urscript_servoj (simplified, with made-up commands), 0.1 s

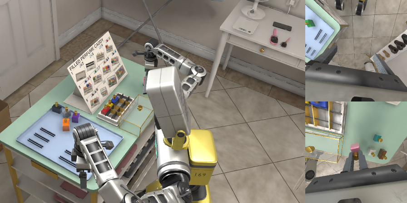R joints 90 128 -82 93 -90 98 -32, 108 -646 927, 0 0 -100, -3 -100 0, 15. L joints 134 36 -103 100 -53 97 -117, 380 136 1107, 0 0 -100, 0 100 0, 110. Torso joints 341. Base. Camera 297 901 2207, -11 -72 -69, -99 4 12
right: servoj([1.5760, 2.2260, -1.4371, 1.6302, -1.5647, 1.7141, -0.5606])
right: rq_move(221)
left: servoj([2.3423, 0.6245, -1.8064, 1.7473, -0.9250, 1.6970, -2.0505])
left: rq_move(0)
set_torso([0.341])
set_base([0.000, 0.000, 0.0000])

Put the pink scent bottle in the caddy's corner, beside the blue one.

right: servoj([1.5346, 2.1371, -1.4015, 1.6411, -1.5418, 1.7131, -0.8326])
right: rq_move(255)
left: servoj([2.3526, 0.6190, -1.8046, 1.7320, -0.9152, 1.7089, -2.0569])
set_torso([0.335])
